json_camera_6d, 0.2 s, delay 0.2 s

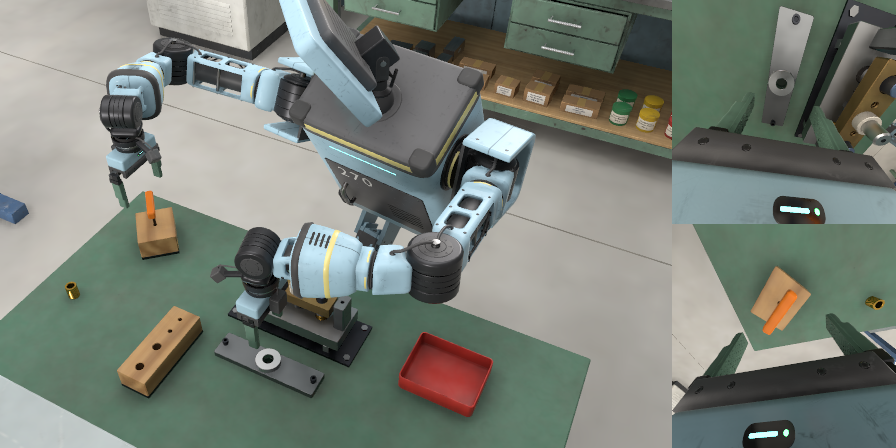R -450 -86 1586, 0 72 69, -46 62 -64, 110. L -139 203 1363, -1 73 69, 45 -61 65, 78. Base. Camera 1212, 0 -73 -69
{"right": {"position": [-0.450, -0.086, 1.586], "rotation": [0.889, 0.318, -0.328, -0.457, 0.617, -0.641], "gripper": 0.110}, "left": {"position": [-0.139, 0.203, 1.363], "rotation": [-0.892, -0.314, 0.324, 0.452, -0.612, 0.649], "gripper": 0.078}, "base": [0.000, 0.000, 0.000]}

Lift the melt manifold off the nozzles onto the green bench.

{"right": {"position": [-0.450, -0.086, 1.586], "rotation": [0.889, 0.318, -0.328, -0.457, 0.617, -0.641], "gripper": 0.110}, "left": {"position": [-0.111, 0.120, 1.360], "rotation": [-0.892, -0.313, 0.327, 0.452, -0.614, 0.647], "gripper": 0.078}, "base": [0.000, 0.000, 0.000]}
